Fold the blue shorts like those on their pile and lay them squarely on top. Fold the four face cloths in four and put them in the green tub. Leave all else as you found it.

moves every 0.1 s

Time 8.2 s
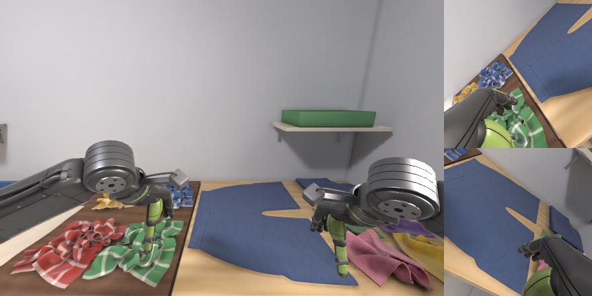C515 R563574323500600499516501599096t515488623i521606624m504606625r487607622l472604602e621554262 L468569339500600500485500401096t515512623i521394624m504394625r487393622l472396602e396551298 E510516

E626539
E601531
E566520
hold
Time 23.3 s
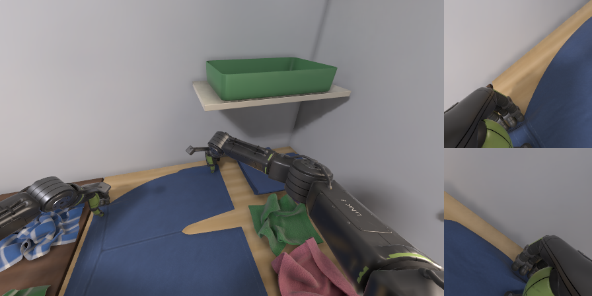C535 R483629396500600500472500596030t514523625i521567626m504568625r488568622l472573610e549573323 L391627341500600500527500404031t515477624i521431626m504432625r488432622l473426610e373569246 E485535

R502502496t501506499i500493499m500495500r500495500l500495500 L501501495i500507499m500505500r500505500l500504500
R503502496t500506499i500493499m500495500r500495500l500495500 L501501495t500496500i500507499m500505500r500505500l500504500
R503502496t500505500i500493500m500495500r500495500l500494500 L501501496t500496500i500506499m500505500r500505500l500504500
R503502496t500504500i500495500m500495500r500495500l501494500 L501501496i500505500m500505500r500505500l500505500
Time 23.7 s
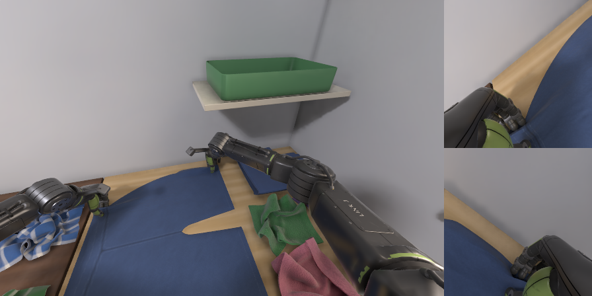C535 R483629395500600500472500596019t515528624i521561626m504562625r488562622l472567610e550574323 L391627340500600500527500404020t515472624i521438625m504437625r488438622l472430610e373569245 E485535

R503502497t500504500i500494500m500495500r500495500l501494500 L501501496t500497500i500504500m500505500r500505500l500505500
R503502496t500505500i500493499m500495500r500494500l500494500 L501501496t500496500i500505500m500505500r500505500l500506500
R502502496i500493499m500495500r500494500l500494500 L501501495i500506500m500505500r500505500l500506500
R502502496t500505500i500493499m500495500r500494500l500494500 L501501495t500496500i500506500m500505500r500506500l500506500
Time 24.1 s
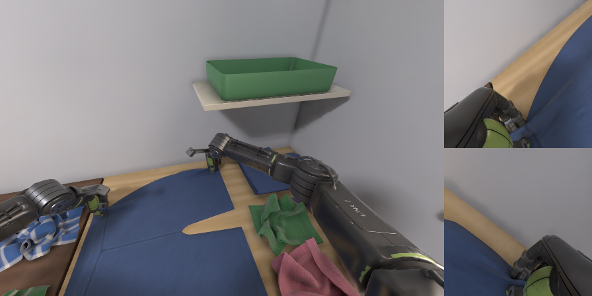C535 R483629394500600500472500596009t515532625i521555626m504556625r488555622l472559610e552574323 L392627339500600500527500404010t515468624i521442626m504443625r488444622l472437610e372569244 E485535

R503502496t500505500i500494500m500495500r500494500l500494500 L501501496t500496501i500506500m500505500r500506500l500506500
Rt500506500i500494499m500495500r500494500l500494500 Lt500496500i500507499m500505500r500506500l500506499
Rt500507499i500493498m500494499l500494499 L500502497t500495500i500508499m500506500r500505500l500506499
Rt499503499i499497499m500494499l500495499 Lt500493499i499508498m500507499l500506500
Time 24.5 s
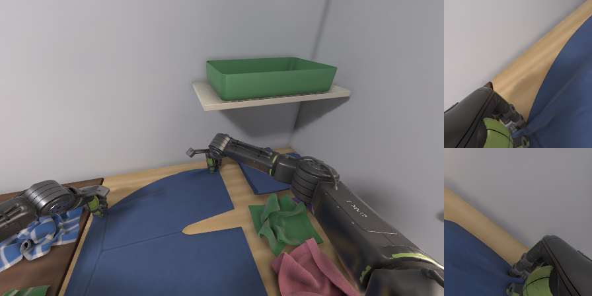C535 R483628393500600500472500596004t516534626i522553626m504552626r487548622l472552610e552574323 L392627338500600501527501404005t515467625i522446627m504447626r487451622l472444609e372569243 E485535

Rt500510497i499494498m500497498 L500502498t500497499i499506498m500503499l500506500
Rt501521493i498488496m500495497 Lt501484495i498509497m500505497l501505500
Rt503531487i498482492m501493495 Lt503472490i498515494m501508496r500501499
Rt503533485i498481491m501492495 Lt504464485i498519492m501510495
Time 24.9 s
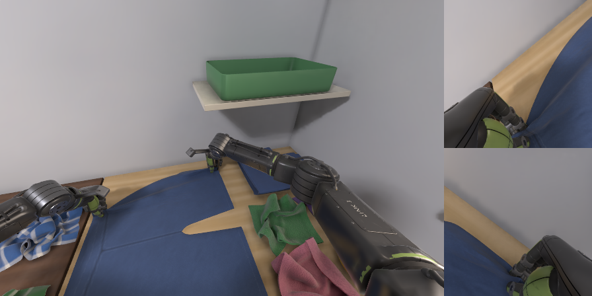C535 R483628393500600500472500596000t516537625i521552626m504551625r488547622l472549609e552574323 L392627338500600500527500404003t515467625i520449626m504449626r487452622l472451609e372569243 E485535

hold
Lm500510495
hold
R502503499
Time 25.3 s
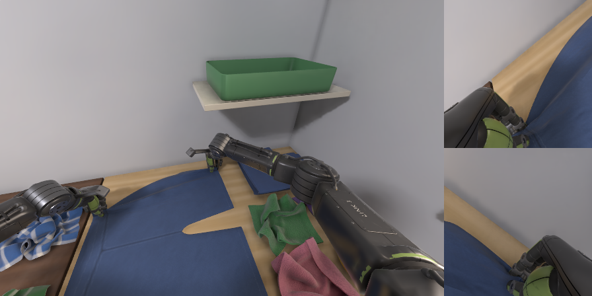C535 R483628393500600500472500596000t516538624i521552626m504552625r488547622l472549609e552574323 L392627338500600500527500404001t515465625i521449626m503449626r487453622l473451609e372569243 E485535

R502499498500500500500 L500499498500500500500
R503493497501500500500e506494501 L500495498
R504484495502500500500 L500490497501500500500i498520491
R504477492503500501500 L501484496502500501500
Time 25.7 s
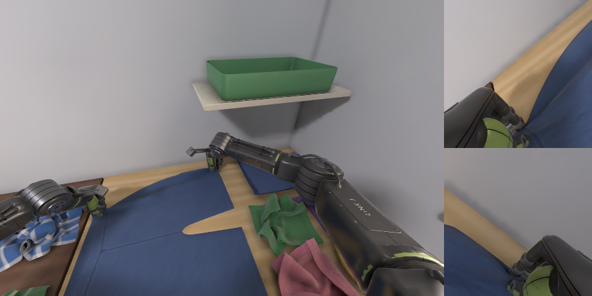C535 R484625391500600502472498596000t516538624i521552626m504552625r488547622l472549609e555572323 L392625337500600501527501404001t515465625i521448626m503449626r487453622l473451609e372569242 E485535

R504475490503500501500 L501483495502500501500
R504476489503500501500 L501484495502500501500
R504478488503500501500 L502485495502500500500
R504481485503500501500 L502486494503500500500
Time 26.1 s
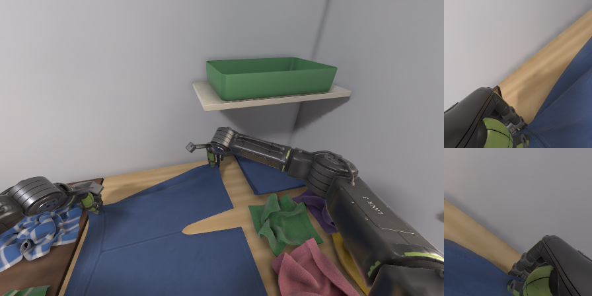C535 R485616387498600507472493596000t516538624i521553626m504552625r488547622l472549609e562569323 L392619336499600504527504404001t515465625i522448626m503449626r487453622l473451609e370567239 E485535

R505482483503500501500 L502486493503500501500
R506483481503500501500 L503487492503500501500
R506483480504500501500 L503487492503500501500
R506483479504500501500e516493497 L503488491503500501500
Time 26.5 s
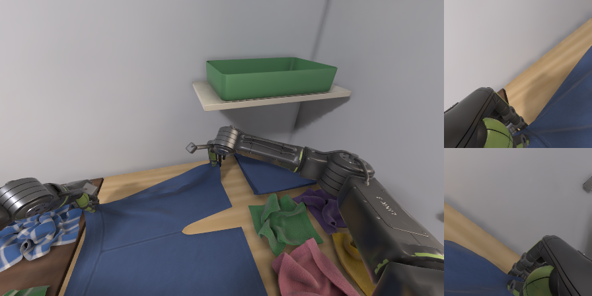C535 R487608380496599512473487595000t517539624i521553626m504552625r488547622l472549609e569568322 L393614333498600509527509404001t515465625i522448626m503449626r487453622l473451609e369565235 E485535

R506483480504500501500 L502489491
R506483480503500501500 L502489492502500500500
R506483481503500501500 L503490492503500500500e498494493
R505482482503500500500 L503490492502500501500
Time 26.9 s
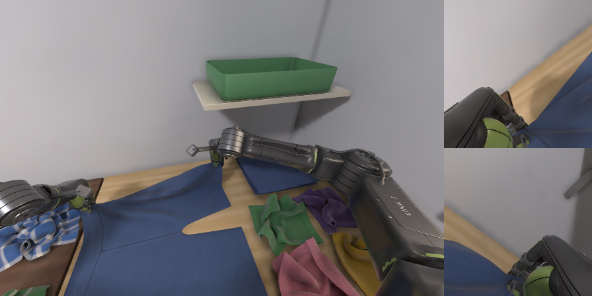C535 R490601372495598518473481594000t517539624i522553626m504552625r488547622l472549609e575565321 L394609330497599513527513405001t515465625i522448626m503449626r487453622l473451609e368563231 E485535

R505481483502500500500 L503491492502500501500
R505480483502500501500 L502491491502500501500
R505480483503500501500 L502492491502500501500
R505480483503500501500 L503492492502500500500
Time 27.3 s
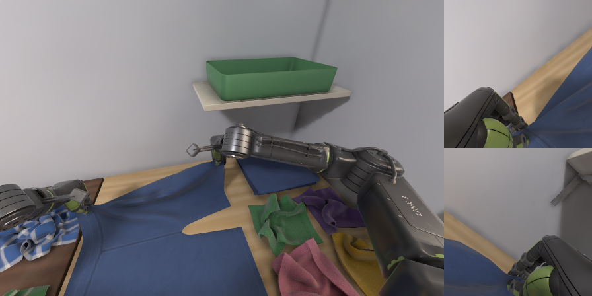C535 R492593365494597522473477594000t517539624i522553626m504552625r488547622l472549609e578562320 L395606326495599516527516405001t515465625i522448626m503449626r487453622l473451609e367562228 E485535

R505480484502500501500 L503492491502500500500
R505481483502500500500 L503492491
R505482482502500500500 L503492490502500501500
R505483482503500501500e507489498 L503493490502500501500
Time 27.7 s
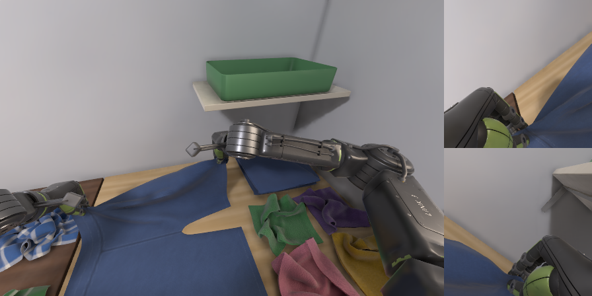C535 R494585358493596526474473593000t517539624i522553626m504552625r488547622l472549609e580559319 L396603323495598518527519406001t515465625i522448626m503449626r487453622l473451609e366561224 E485535

R506484481503500501500e505491498 L503493489502500501500
R506485480502500500500e504494499 L504493488502500500500
R506487480502500500500e504494498 L504494487502500500500e499496489
R506487479503500501500 L504494486503500501500
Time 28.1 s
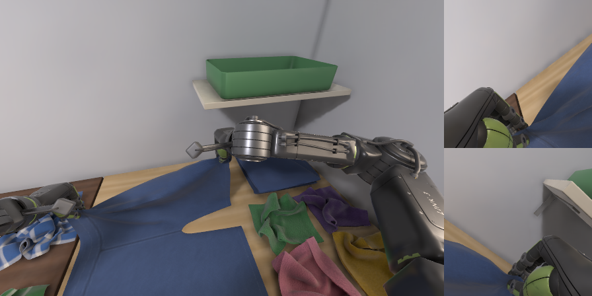C535 R496578350492595530474469591000t517539624i522553626m504552625r488547622l472549609e583555319 L397600318494598521527522406001t515465625i522448626m503449626r487453622l473451609e366560220 E485535

R506487479503500501500 L504494485503500501500
R507489478502500500500 L505496484502500501500
R507488477502500500500 L505494484503500501500
R507489477502500501500 L505494483503500500500
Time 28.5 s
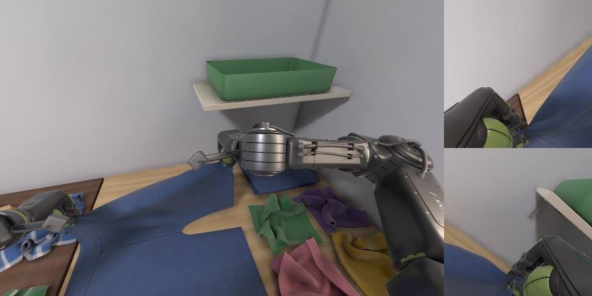C535 R499574341491594534474465590000t517539624i522553626m504552625r488547622l472549609e584554318 L399599312492596526526527407001t515465625i522448626m503449626r487453622l473451609e366559213 E485535

R506492481502500501500 L504495485502500500500
R505495486 L503497489
R503497492 L502498494501500501500
hold
